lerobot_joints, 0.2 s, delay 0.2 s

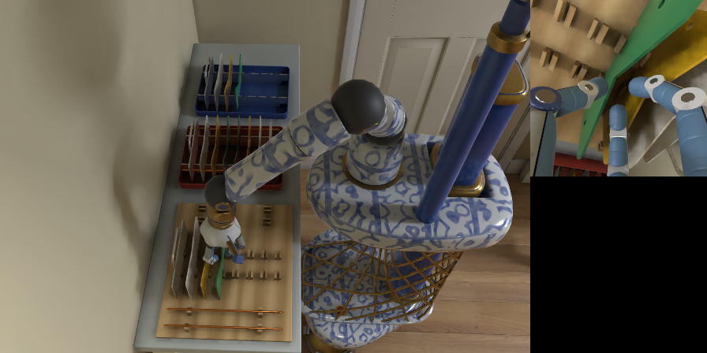R joints -68 38 -42 109 33 40 7, 448 252 79, 11 0 -99, 99 1 11, 23, tips 0 -19 146, 17 10 147, -17 9 146. Torso joints 580. Base. Camera 295 820 1143, 4 -60 -80, -100 -4 -2
{"j1.pos": -67.8, "j2.pos": 37.7, "j3.pos": -42.2, "j4.pos": 109.2, "j5.pos": 33.2, "j6.pos": 40.2, "j7.pos": 7.1, "grip.pos": 16, "thumb_x.pos": 0.0, "thumb_y.pos": -19.4, "thumb_z.pos": 146.5, "index_x.pos": 16.9, "index_y.pos": 9.8, "index_z.pos": 146.6, "middle_x.pos": -17.1, "middle_y.pos": 9.4, "middle_z.pos": 146.1, "t1.pos": 579.6, "forward.pos": 0.0, "left.pos": 0.0, "turn_left.pos": 0.0}

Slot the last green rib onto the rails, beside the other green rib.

{"j1.pos": -65.2, "j2.pos": 41.9, "j3.pos": -39.3, "j4.pos": 109.2, "j5.pos": 37.7, "j6.pos": 36.4, "j7.pos": 3.5, "grip.pos": 17, "thumb_x.pos": 0.0, "thumb_y.pos": -20.0, "thumb_z.pos": 146.5, "index_x.pos": 16.9, "index_y.pos": 9.9, "index_z.pos": 146.6, "middle_x.pos": -17.0, "middle_y.pos": 9.0, "middle_z.pos": 146.3, "t1.pos": 579.2, "forward.pos": -0.2, "left.pos": 0.2, "turn_left.pos": 0.0}
